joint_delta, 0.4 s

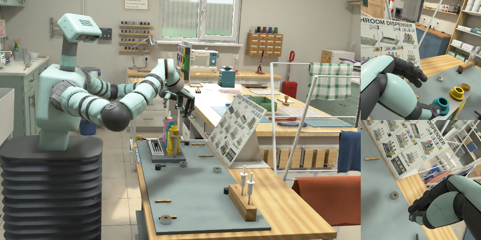R joints 59 73 -22 114 110 -102 61, 496 -262 273, 0 0 -100, 94 34 0, 0, tips 12 35 104, 20 41 105, 5 41 105. L joints 43 61 -25 104 126 -55 41, 501 142 219, -27 -82 -51, -94 35 -7, 41, tips 13 -13 104, 20 -66 106, 6 -66 105. Torso joints 248. Base. Camera 209 -1785 631, 17 96 -24, 99 -16 5

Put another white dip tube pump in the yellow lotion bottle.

Rt500503499i500499499m500498499 L608561434546402452605500t500500500i500500500m500500500 B500500500
